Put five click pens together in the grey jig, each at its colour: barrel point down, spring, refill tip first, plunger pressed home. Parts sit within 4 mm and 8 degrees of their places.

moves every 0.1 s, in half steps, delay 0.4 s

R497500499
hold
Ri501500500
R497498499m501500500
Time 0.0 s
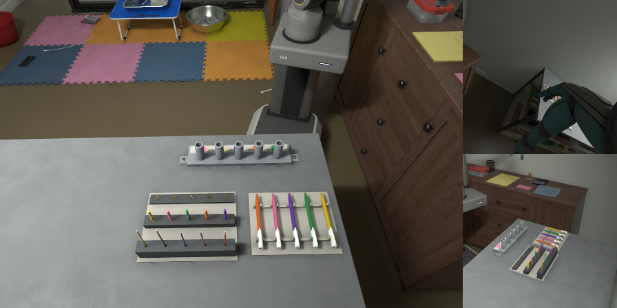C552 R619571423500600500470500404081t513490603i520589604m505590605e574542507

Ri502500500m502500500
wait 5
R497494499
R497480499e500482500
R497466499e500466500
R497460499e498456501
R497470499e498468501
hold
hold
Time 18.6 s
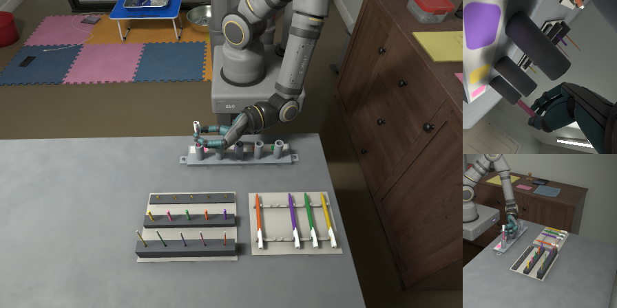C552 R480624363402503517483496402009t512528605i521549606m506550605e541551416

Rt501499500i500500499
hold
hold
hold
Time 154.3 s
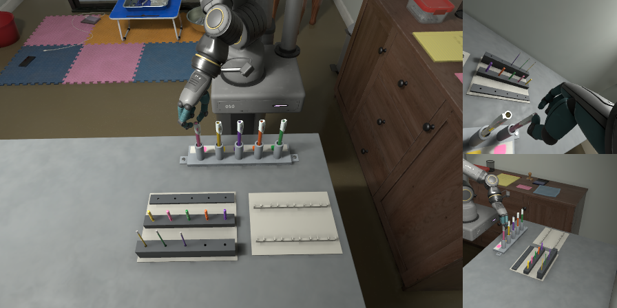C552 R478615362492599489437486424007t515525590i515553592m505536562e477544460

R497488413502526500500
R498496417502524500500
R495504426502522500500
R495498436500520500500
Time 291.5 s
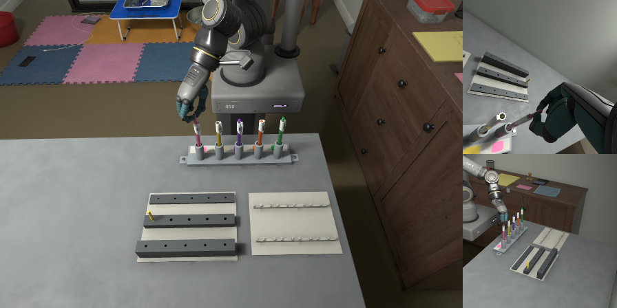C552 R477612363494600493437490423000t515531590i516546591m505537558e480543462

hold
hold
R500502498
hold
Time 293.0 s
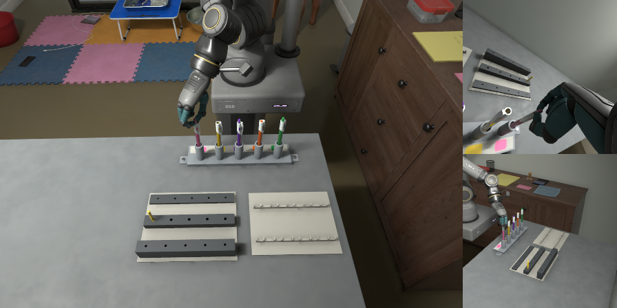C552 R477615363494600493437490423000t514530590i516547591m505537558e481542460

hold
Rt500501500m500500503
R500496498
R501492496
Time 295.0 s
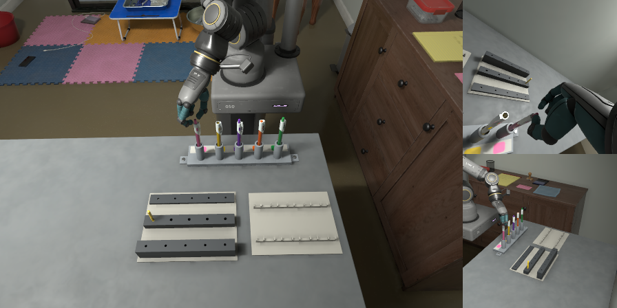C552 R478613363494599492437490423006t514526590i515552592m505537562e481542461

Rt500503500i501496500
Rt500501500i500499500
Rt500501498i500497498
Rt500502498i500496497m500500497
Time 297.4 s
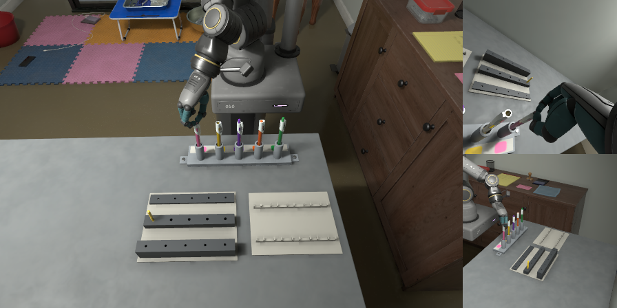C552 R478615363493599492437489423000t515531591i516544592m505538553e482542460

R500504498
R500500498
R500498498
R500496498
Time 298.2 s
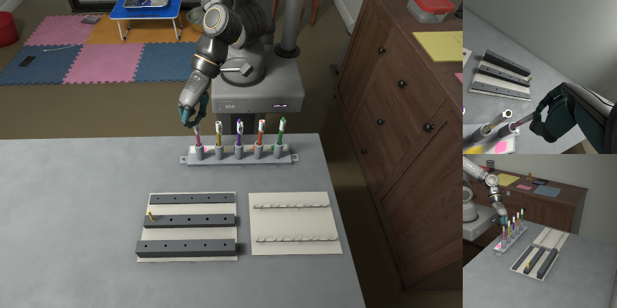C552 R478615363494599492437490423000t514531591i516544592m505538553e482542460

R498494500
R500492500
R500492498
R500492498
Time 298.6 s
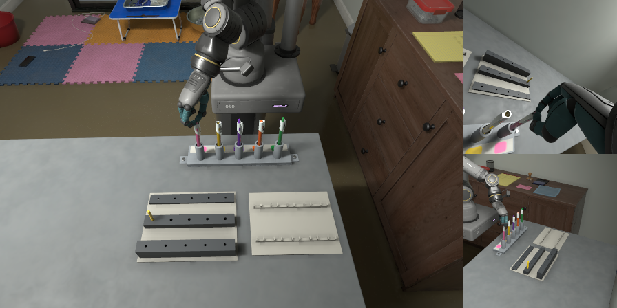C552 R478615363494599492437490423000t514531591i516544592m505538553e482542460

R500492498
R500492500
R500490498
hold
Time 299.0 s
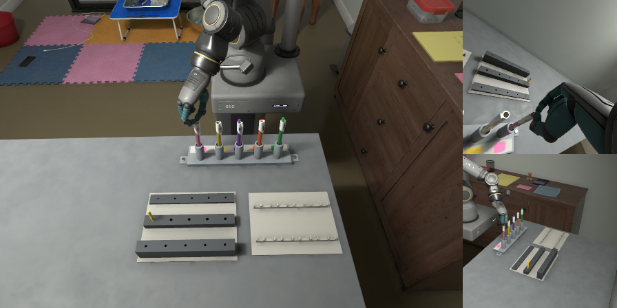C552 R478613363494599492437490423000t514531591i516544592m505538553e481542461

hold
hold
hold
R498498500
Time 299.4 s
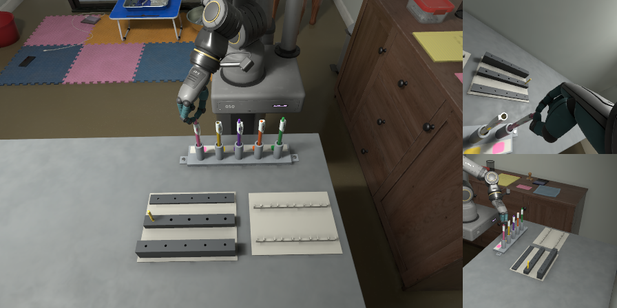C552 R478612363494599492437490423000t514531591i516544592m505538553e481543461

R498496500t503516490
R500500498
R500506498e495500495
R500510498
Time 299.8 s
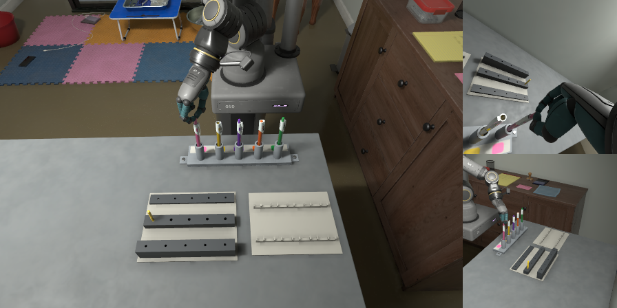C552 R478611363494599492437490423000t514531591i516544592m505538553e481543461

R500510498
R500508498
R500506498t503512493i503488492
Rt501504498i501496498
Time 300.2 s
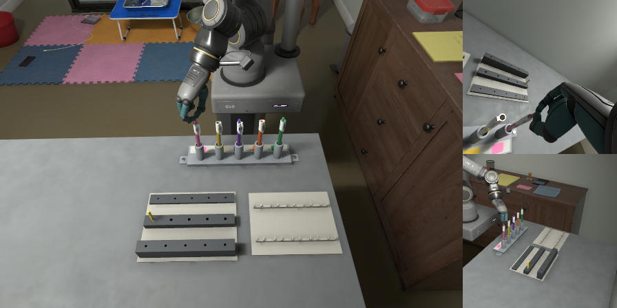C552 R478612363494599492437490423000t514531591i516544592m505538553e480543461

Rt500499500i500501500
Rt500498500
Rt500497500i500503500
Rt500497500i500503500
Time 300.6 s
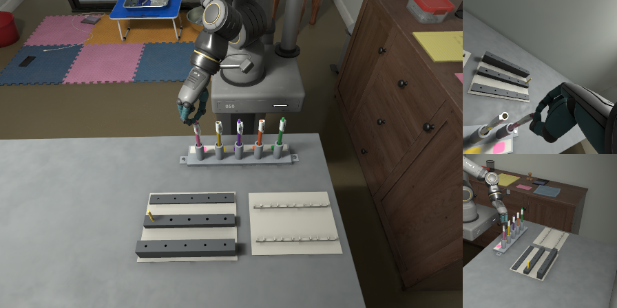C552 R478613363494599492437490423000t514531591i516544592m505538553e480542461

Rt500494500i499508500m500499502
Rt500496500m500499505
Rt500498500
Rm500500505
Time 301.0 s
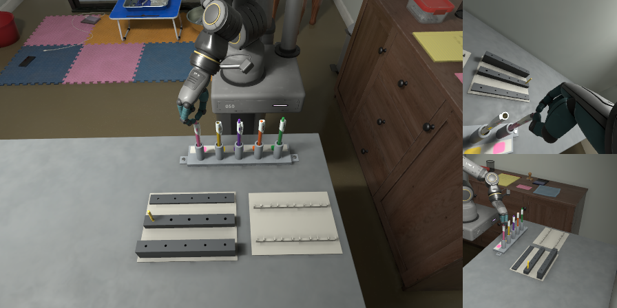C552 R478613363494599492437490423000t515529591i516545592m505538553e480542461

Rt500501500m500500505
Ri500500499
Rm500500503
R500504500
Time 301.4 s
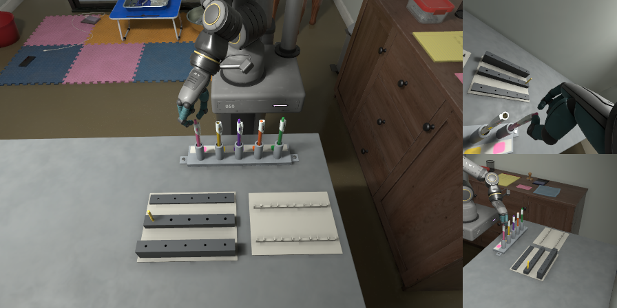C552 R478613363494599492437490423007t515525591i515552592m505537557e480542461

R498508500
R498506500
R498500498
R500494498
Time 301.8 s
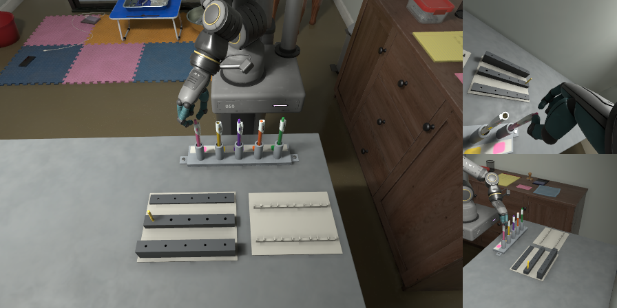C552 R478613363494599492437490423006t515526591i515553591m505537562e480542461

hold
hold
hold
R500502498
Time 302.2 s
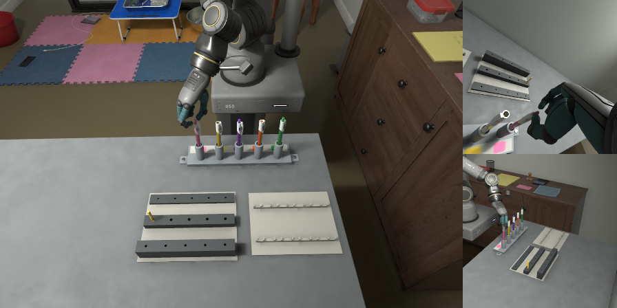C552 R477614363494599492437490423006t515526591i515553591m505537562e481542460

R502506498
R502504498
R502500498
R500496498
R500494498
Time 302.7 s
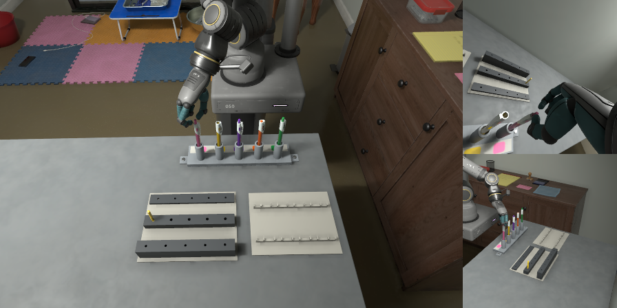C552 R477614363494599492437490423006t515526591i515553591m505537562e481542461

hold
hold
hold
Rt500502500i500498500
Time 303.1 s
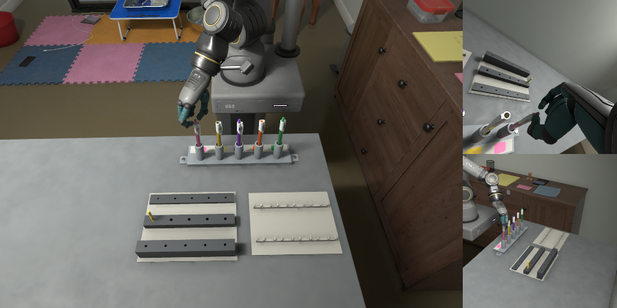C552 R478614363494599492437490423006t515526591i515553591m505537562e481542460

Rt500504500i500495500
hold
Rt500504500i501495500
Ri501495500
Rt500503500i501495500
Rt500503500i500495500
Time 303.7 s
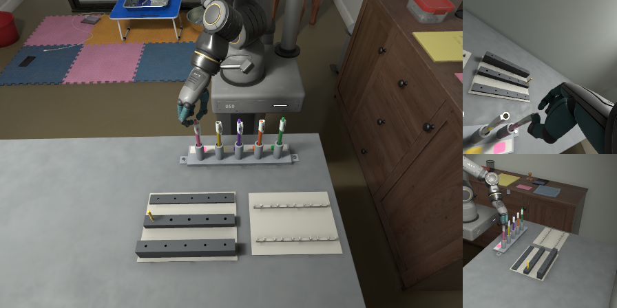C552 R478613363494599492437490423003t515528591i515550592m505537562e481542460

Rt500504500
Rt500501498i500498498
Rt501502497i501497497m500500497
hold
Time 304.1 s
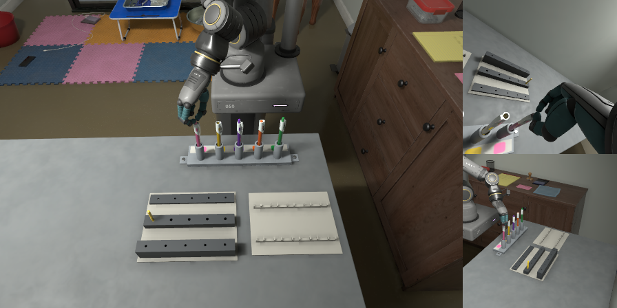C552 R478613363494599492437490423000t515531591i516545592m505537562e481542460

Rt501504498i501496498
Rm500500497
hold
hold
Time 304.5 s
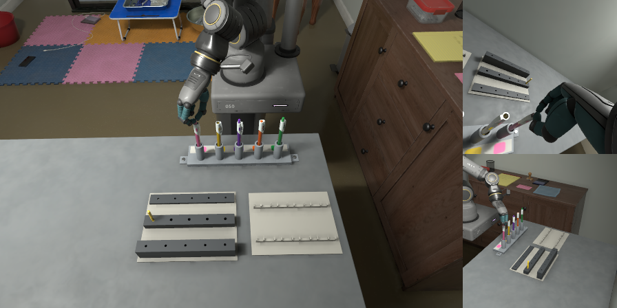C552 R478613363494599492437490423000t515530590i516545592m505537561e481542460

R500502498t500506498i501495498m500500498
R500504498t501511495i502491495
R500508498t502516491i503486490m500500498
R498508498t502516490i503485489m500500498
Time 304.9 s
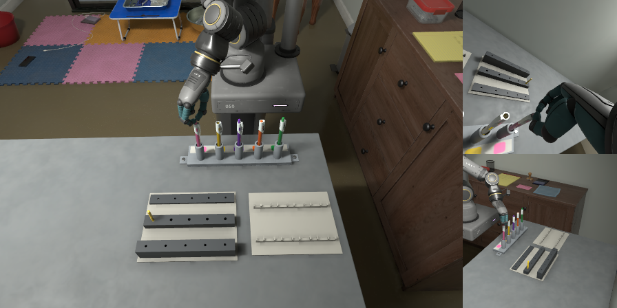C552 R478613363494599492437490423000t515531591i516544592m505537558e481542460

R498508500
R498508500m500501498
R500508498
hold
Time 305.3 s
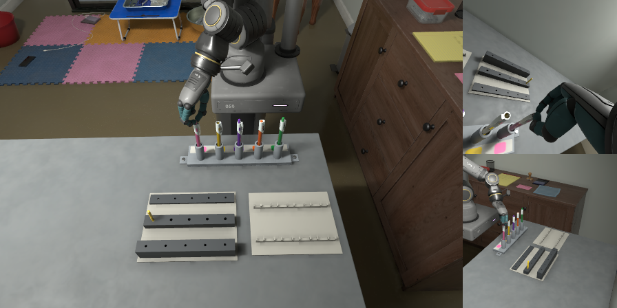C552 R478614363493599492437490423000t514531591i516545592m506537556e481542460

R500506498
R500506498
hold
R500506498
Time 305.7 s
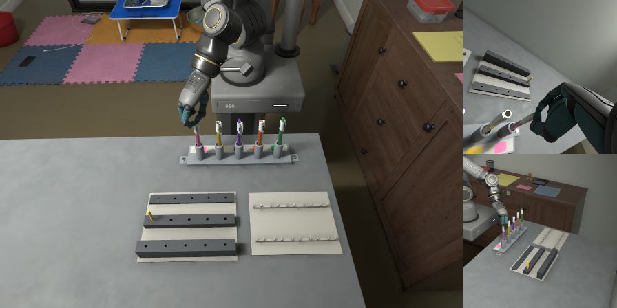C552 R478615363493599492437490423000t514531591i516545592m506538554e481542460

hold
hold
R500504500
R500500500
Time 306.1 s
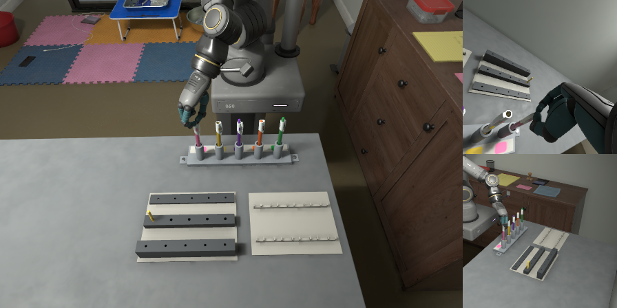C552 R478615363494599492437489423000t514531591i516545592m506538553e482541459

R500498498
R500498498
hold
R500500498
